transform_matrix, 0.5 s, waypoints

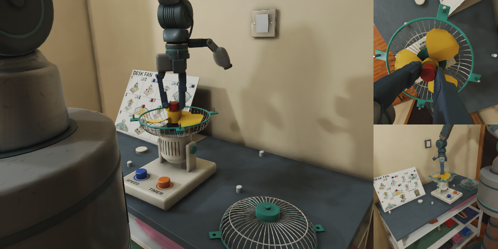R 473 228 239, 0 1 -100, 87 -49 -1, 30. Base. Camera 12 -460 464, 54 77 -33, 81 -59 -4
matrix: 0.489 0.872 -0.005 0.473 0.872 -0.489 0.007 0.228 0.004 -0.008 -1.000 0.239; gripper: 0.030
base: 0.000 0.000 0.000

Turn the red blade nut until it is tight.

matrix: 0.779 0.627 -0.015 0.469 0.627 -0.779 0.005 0.225 -0.009 -0.014 -1.000 0.238; gripper: 0.000
